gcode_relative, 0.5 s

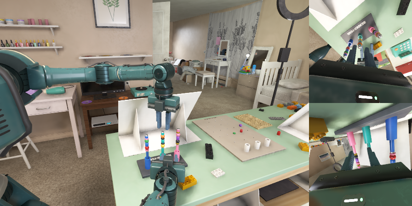R 551 82 82, 39 89 -22, -92 40 0, 40. L 542 134 197, 1 0 -100, 75 -67 1, 24. Base. Camera 359 -414 504, 24 91 -35, 96 -26 -1

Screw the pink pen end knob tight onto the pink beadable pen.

T1 G91 G1 X37.0 Y24.5 Z0.0
T2 G91 G1 X16.5 Y0.3 Z2.3 A0.0 B0.7 C55.3 S23.9
